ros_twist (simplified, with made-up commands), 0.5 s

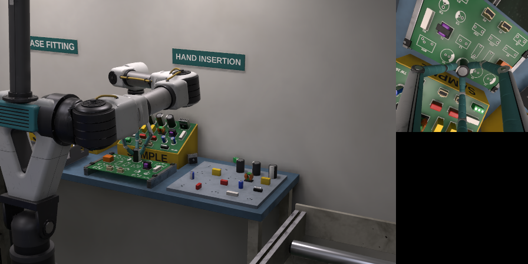R 642 58 868, -1 1 -100, -2 100 1, 24, tips 0 -17 198, 17 10 199, -15 10 198. Base. Camera -1131 -1103 1604, 85 43 -30, 46 -89 0

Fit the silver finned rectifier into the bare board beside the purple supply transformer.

twist: {linear: {x: -0.001, y: 0.001, z: 0.000}, angular: {x: 0.00, y: 0.00, z: 0.00}}
gripper: {position: 0.037}
thumb: {thumb_x: 0.000, thumb_y: -0.028, thumb_z: 0.006}
index: {index_x: 0.029, index_y: 0.017, index_z: 0.009}
middle: {middle_x: -0.031, middle_y: 0.017, middle_z: 0.008}
cmd_vel: {linear: {x: 0.000, y: 0.000}, angular: {z: 0.000}}
